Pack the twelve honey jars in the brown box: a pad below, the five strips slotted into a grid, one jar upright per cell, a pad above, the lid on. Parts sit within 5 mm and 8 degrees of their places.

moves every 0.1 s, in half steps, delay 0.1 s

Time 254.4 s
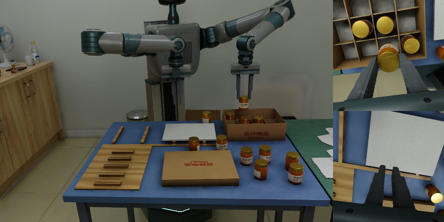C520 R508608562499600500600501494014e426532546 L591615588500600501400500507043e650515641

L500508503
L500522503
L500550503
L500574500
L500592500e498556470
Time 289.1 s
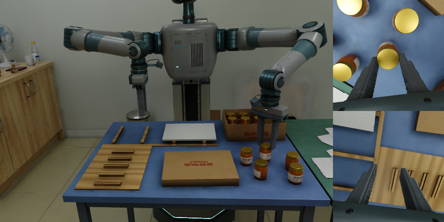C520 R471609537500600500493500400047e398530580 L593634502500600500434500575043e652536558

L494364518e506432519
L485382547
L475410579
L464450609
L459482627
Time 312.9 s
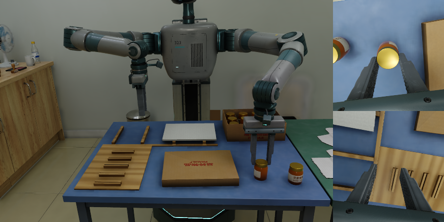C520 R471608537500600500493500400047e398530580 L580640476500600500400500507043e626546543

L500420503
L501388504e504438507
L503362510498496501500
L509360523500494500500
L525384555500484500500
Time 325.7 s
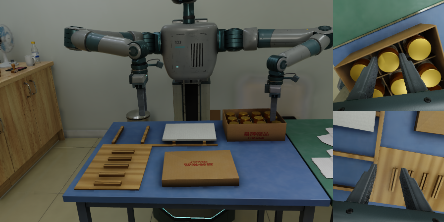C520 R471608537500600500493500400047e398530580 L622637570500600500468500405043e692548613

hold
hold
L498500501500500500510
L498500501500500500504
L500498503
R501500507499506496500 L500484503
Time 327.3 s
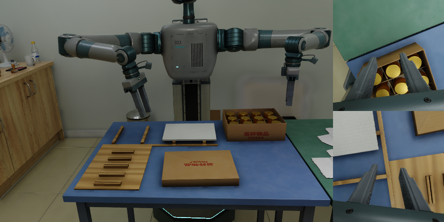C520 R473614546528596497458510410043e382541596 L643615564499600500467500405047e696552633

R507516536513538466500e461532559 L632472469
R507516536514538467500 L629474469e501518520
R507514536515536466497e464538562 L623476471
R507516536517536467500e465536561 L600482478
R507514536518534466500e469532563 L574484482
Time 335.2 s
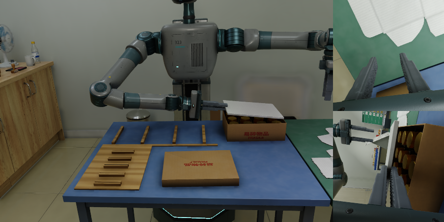C520 R568619573599512493488599501007e418595575 L676609556500600500467500405047e696555638

R510536502500500500500
R510538502
R507528502
hold
hold
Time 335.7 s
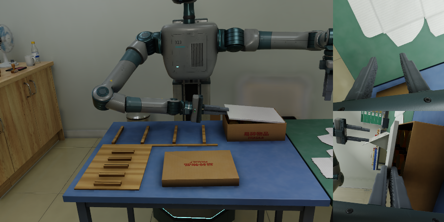C520 R570626573599512493488599501007e420602578 L676609556500600500467500405047e696555638

hold
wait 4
R497496503
hold
hold
hold
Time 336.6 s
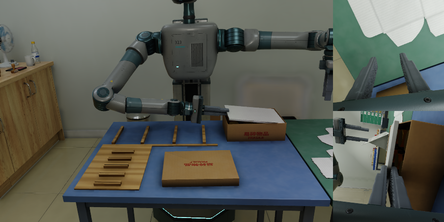C520 R570626573599512493488599501007e420601577 L676609556500600500467500405047e696555638

R503496503500500506509 L484500493500498500503
R503494503500500513510 L466502482500498500506
R504494502501500526508 L439506465500496500500
R501496502503500537500 L417508452500494500505
R500498500503500547503 L397512441500492500500
R498502501503500553506 L385512436500492500505
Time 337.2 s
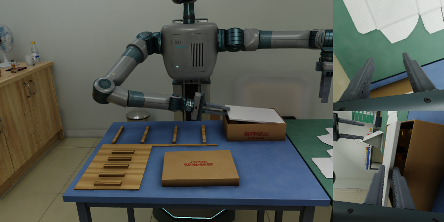C520 R571625574597525494475597502015e429577562 L667610551500600501470501405058e695550628

R497504500503500556500 L378514431498492501500
R497504500503500556503 L374514429498492501504
R496504501503500556500 L371514429498492501500e456452375
R496502501503500556500 L371514429498492501505e447454369
R494498502503500556500 L372514427498490501500e440452375
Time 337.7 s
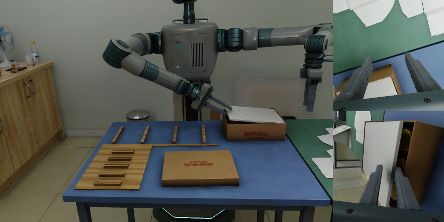C520 R571626573582558495443582504024e456533552 L643613536500600501475501403072e689541604

R491490502503500556500 L372514427498490501505e432462374
R483476501504500554500 L372514427498490501500e423468376
R476456502503500553500 L372512427498492501504
R467430504503498547500 L372514427498492501500
R467408507503494540500 L374514429498492501505
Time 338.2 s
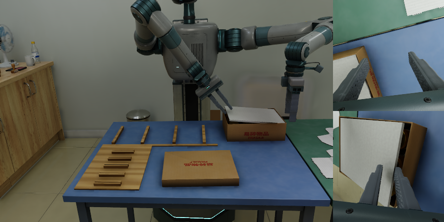C520 R569622574555583497417555506024e488492568 L618617521500600501482501402081e674534580

R484412506500480524500 L372514427497490500500
R505432506499466508500 L372514427497490500505
R524454506500456494500 L371514426497490500500
R532464504501450489500 L371516426498492501504e385502409
R535468501500448484500 L372516427500492500500
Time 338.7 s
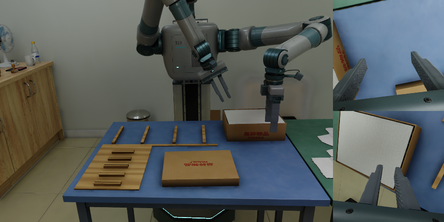C520 R568609575545589505411545490024e492477581 L593620506500600500488500401095e653534559

R534468500497448484500 L374516429498492501504
R527470495494450484500 L379528432498492501500
R522470489491450484500 L385544436498492501500
R514472480489452483500 L409572449
R508474469486452483510 L435596464497496500500
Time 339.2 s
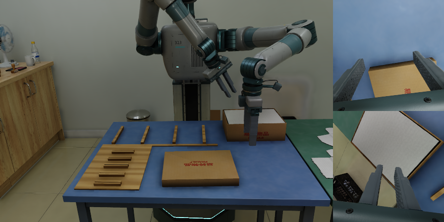C520 R574603573549585520425553459024e485483574 L570626492500600501494501400099e629538545

R498478457483452486500 L465596480
R491480450480452486533 L484578493497498500500
R482484439477454488500 L496546498
R472490430475456490529 L497522503
R458496417472458492500e462534474
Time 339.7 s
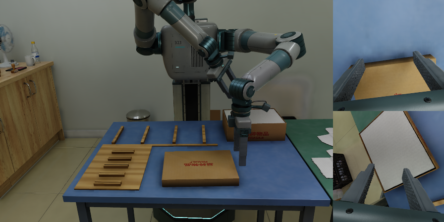C520 R574599564550583525449552432071e477489568 L563641488500600500495500400099e623546542

R446502406469458495514
R433510394467458499500
R421516386466460503500
R412522381467466507500
R402526382469470510500
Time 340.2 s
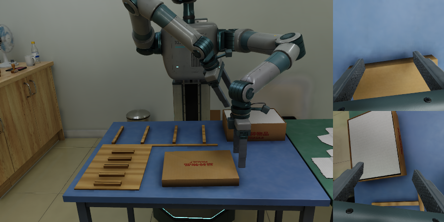C520 R562600544545587522473536411100e469495564 L563642488500600500495500400099e623547542

R394530385472474513500
R388534390473476515500e451552476
R383536397477480517500e444560474
R379538401479484518500e437568475
R374538408481488521500e439566478
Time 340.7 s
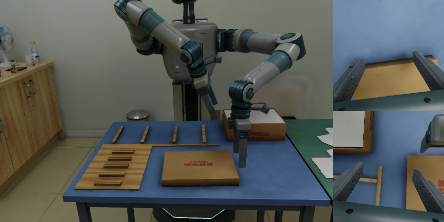C520 R542607521534593512487518402100e459504560 L563642488500600500495500400099e623547542

R371540413483490523500e445564481
R366540420485490523500e447562484
R363542425487492524500e453558488
R359542434490492525500e454558489
R356542439491494526500e455560491
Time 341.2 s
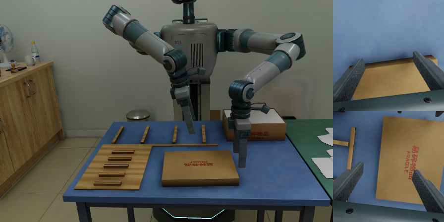C520 R516615504519598504493506400100e448515557 L563642488500600500495500400099e624547542

R360552446494496526500e458568491
R366564451495498525500e464574491
R392590463496498520500e480582486
R421608472497498515500e493594482
R454604486498498510500e495592485
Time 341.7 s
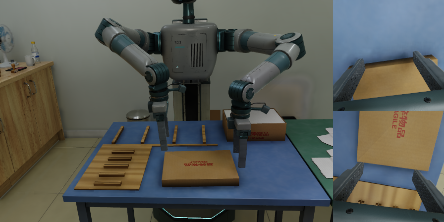C520 R490628493503600501495501400100e441529556 L563642488500600500495500400099e624547542

R479584494e502578487
R492552499497500503500e503550492
Re505526496
hold
hold
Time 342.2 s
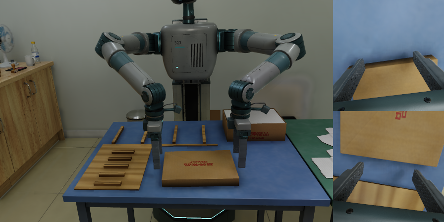C520 R486642492500600500495500400100e440538554 L563642488500600500495500400099e624547542

R500498503
hold
R500504503 L498504501
R500520503 L500518500
R501536502 L498536501
R504550502 L496550501e478530493
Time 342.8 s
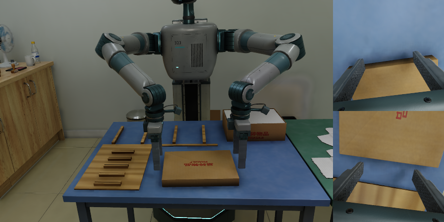C520 R486644492500600500495500400100e440540554 L563644488500600500495500400099e623548542

R508546501 L491548502
R514532501 L487532503
R517514501 L484514503
hold
hold
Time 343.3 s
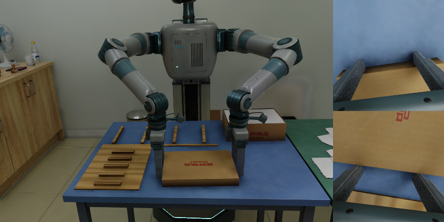C520 R488651491500600500495500400100e443544553 L562651488501600500495500400099e620551541

hold
R508490503 L493490504
R508476503 L493476504
R508450503 L493450504
R507422502 L493422504
R508396503 L491394505
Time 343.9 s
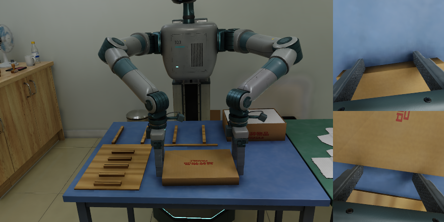C520 R488647491499600500495500400100e442540553 L562647488501600500495500400099e621548542

R511380507 L495380507
R525386523 L509384523
R543402545 L529402543
R567432569 L550434568
R582460587 L567460585e590468544
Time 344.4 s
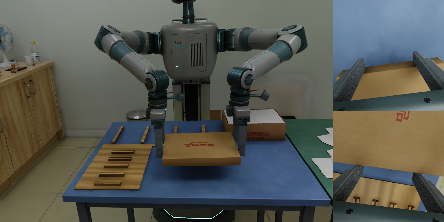C520 R491627495499600500495500400100e440527556 L565627492501600500495500400099e630537545

R593480597e528460502 L576480595
R597492601e537464500 L580490600
R595494603500500497500 L581494601
R597496604 L581496601
R597496604 L581496601
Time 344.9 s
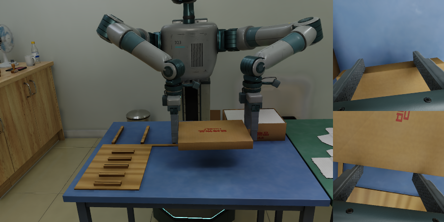C520 R508624513499600499495499400100e446518557 L581624509501600499495499400099e651533557

R595496603500500497500 L581496601501500502500
R595496603 L581496601
R595496603e571476497 L581496601
R595496603e575476499 L581496601
R594496604500500497500e581478499 L580496603503500500500
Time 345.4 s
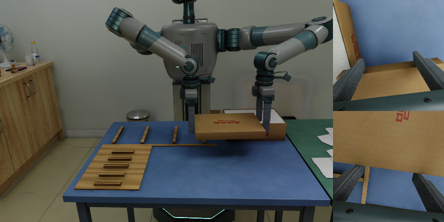C520 R525624532499600499494499400100e458513557 L599624528501600499494499400099e670535575

R595498605e584484500 L580496603
R594496604e589484503 L579498601
R595498603500500497500e593486505 L580498600
R595496603e594484509 L581498601503500503500
R595496603 L581496601
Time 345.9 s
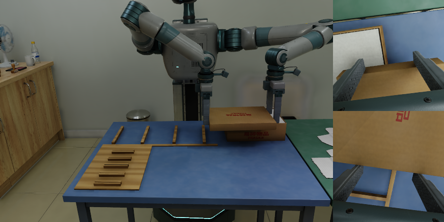C520 R542624552498600500494500400100e475508558 L616624547501600499494499400099e685540597

R594496601 L580496600501500502500
R589500595500500497500 L573500595
R577504584 L563504583
R559508563 L545508562
R541510542 L526512543
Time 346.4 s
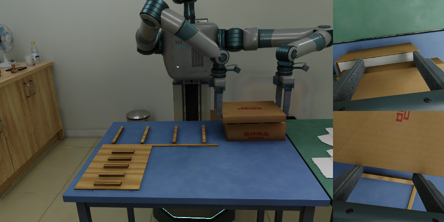C520 R558625570498600500493500400100e492507560 L632625565500600499493499400099e695550624

R524508522
R515504511 L500504513
L495500507
hold
hold
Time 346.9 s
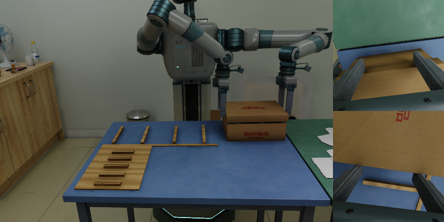C520 R562627574499600500493500400100e495508561 L635627569501600499493499400099e695551628

R508492506496500498500 L495500507498500504500
R511490509493500501500e518500506 L497502508495500507500
R511494509e517510501 L497506508
R508500506e508522494 L495508507
R504504499e501522492 L490508501
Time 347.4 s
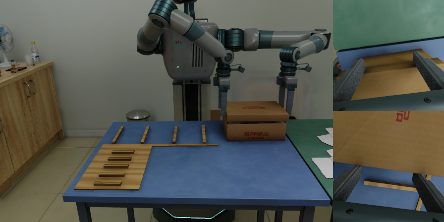C520 R562626575497600498493498400100e497509561 L636628570499600497493497400099e696553632

R499504496e496516493 L485504497
R498502494e496510495 L483502496
R498502494 L483502496
R500504497 L486504499
R503510497 L490508501
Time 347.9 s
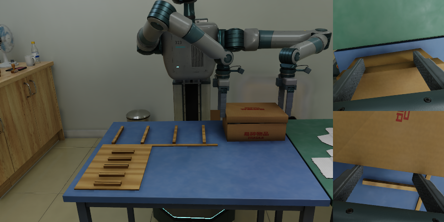C520 R561628574497600498493498400100e495511560 L635629569499600497493497400099e696552630

R504516502500500497500e499524490 L491514502503500500500
R505522503502500496500e498538486 L493518504504500499500
R507526505503500495500e490552479 L494520505506500498500
R507530505503498495500e487556479 L494522508506500498500
R507530505503498495500 L494522508
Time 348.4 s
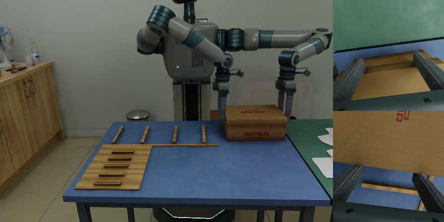C520 R561632574499600500493500400100e494517557 L635633569500600499493499400099e695552627

R508528503 L494520505504500499500
R507518502502500496500 L493514504
hold
R507502502
hold
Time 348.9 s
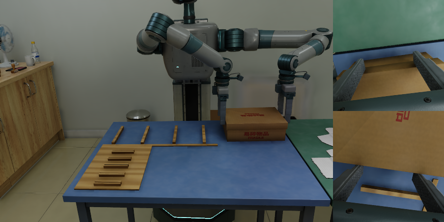C520 R561636574500600501493501400100e493522555 L635636569501600500493501400099e695552625

hold
hold
R494500502 L504498502
R484494503 L514492501
R477470504 L523468502
R474436504 L524436500
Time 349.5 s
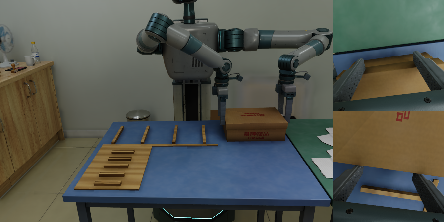C520 R561636574500600501493501400100e491521555 L636636569501600501493501400099e695552627

R477402504 L520402502
R477380504 L515380503
R480370504 L514370501
R483372504e457422526 L514372501
R487394503 L511394501
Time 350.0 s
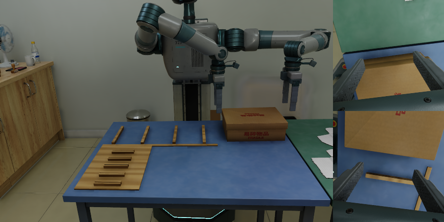C520 R556616574501600501493501400100e481507559 L640616569501600501493501400099e696552632

R490422503 L507420502
R493454504 L503454503
L501476502
hold
hold
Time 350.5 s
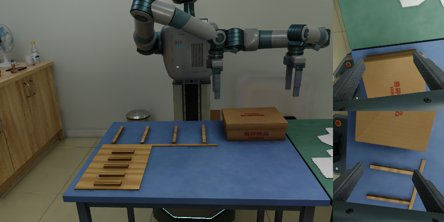C520 R555604575501600501493501400100e478501561 L642603568501600501493501400099e696551631

hold
hold
L497498503
L495498504
R498500501 L494498502
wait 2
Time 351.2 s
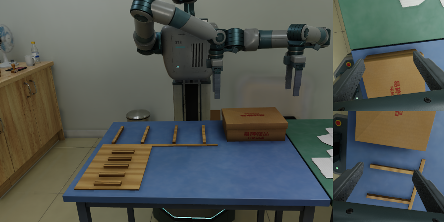C520 R555604575501600501493501400100e478501561 L641603568501600501493501400099e696550631

hold
hold
hold
hold
hold
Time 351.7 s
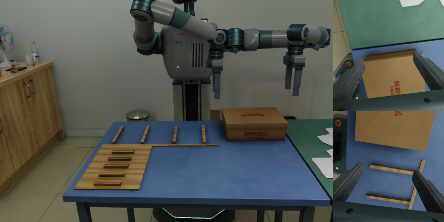C520 R555604575501600501493501400100e478501561 L641603568501600501493501400099e696550630

hold
hold
hold
hold
hold
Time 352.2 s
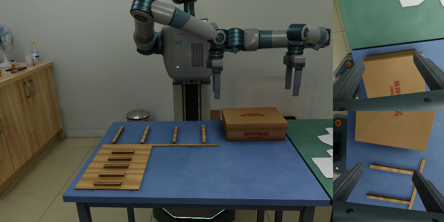C520 R555604575501600501493501400100e478501561 L641603568501600501493501400099e696550630

done
